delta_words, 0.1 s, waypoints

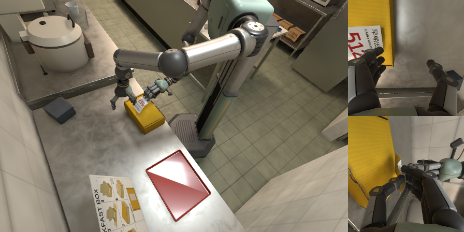R -44 819 703, -74 34 -58, -28 -94 -21, 0, tips 0 -11 143, 23 -1 144, 0 4 146, -23 0 145. L -177 823 634, -7 99 -7, -79 -10 -60, 96, tips 0 58 145, 23 -56 146, 0 -57 147, -23 -56 147. Base. Camera 1780, 12 81 57, 99 -15 0

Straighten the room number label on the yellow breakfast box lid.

R down 8 near 1 tipaway 0t500503499i500499500m500496499r500499500 L away 1 tipaway 0 close 1t500500500i500500500m500500500r500500500 B500500500
